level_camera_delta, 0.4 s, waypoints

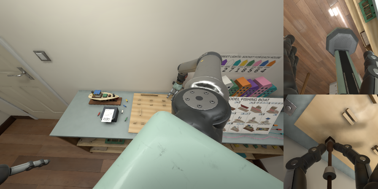R 336 720 636, -4 100 -5, -69 -6 -72, 12, tips 0 -18 145, 23 102 129, 0 13 147, -23 102 129. L -435 464 -14, 0 100 0, 63 0 78, 126, tips 0 76 145, 23 -74 147, 0 -74 147, -23 -74 147. Base. Head -51 49. Camera 767, 0 75 66, 100 0 0

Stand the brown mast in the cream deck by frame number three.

R500500500500500500488t500505498i500498501m500492496r500499501 L500500500500500500500 B500500500 E501500
